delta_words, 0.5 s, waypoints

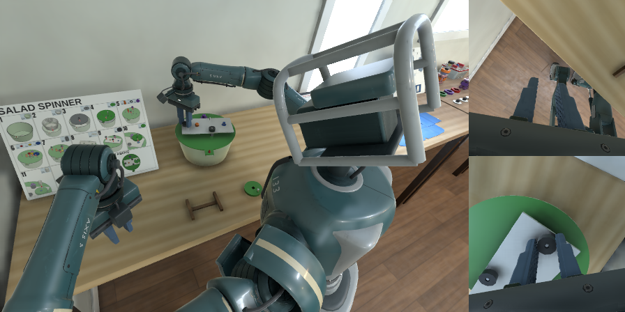R -141 537 753, 0 100 0, -86 0 51, 24. L -205 495 270, 0 100 -1, 56 1 83, 24. Base. Camera 695, 6 68 73, 100 -9 0

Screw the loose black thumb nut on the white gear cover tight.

R right 0 tipaway 1 cw 69 close 24 L right 0 B500500500
